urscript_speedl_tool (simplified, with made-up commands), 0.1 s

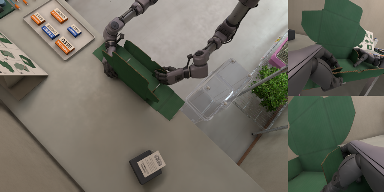R 7 1082 474, 57 43 -70, -61 -35 -71, 82, tips 22 -17 121, 24 81 126, 5 80 125, -14 87 122, -25 30 75. L 218 1053 477, -68 58 45, 65 20 73, 20, tips 15 -26 124, 22 -63 124, 5 -59 124, -12 -60 121, -31 -61 109. Base. Camera 1961, 13 95 30, 99 -13 0

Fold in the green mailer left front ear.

right: speedl(in_tool([0.000, 0.000, 0.000, 0.00, 0.00, 0.00]), a=5)
right: rq_move(33)
right: set_thumb([0.000, 0.000, 0.000])
right: set_index([0.000, 0.000, 0.000])
right: set_middle([0.000, 0.000, 0.000])
right: set_ring([0.000, 0.000, 0.000])
right: set_little([0.000, 0.000, 0.000])
left: speedl(in_tool([0.000, 0.000, 0.000, 0.00, 0.00, 0.00]), a=5)
left: rq_move(237)
left: set_thumb([0.000, -0.012, -0.003])
left: set_index([0.000, 0.000, 0.000])
left: set_middle([0.000, 0.000, 0.000])
left: set_ring([0.000, 0.000, 0.000])
left: set_little([0.000, 0.000, 0.000])
set_base([0.000, 0.000, 0.00])
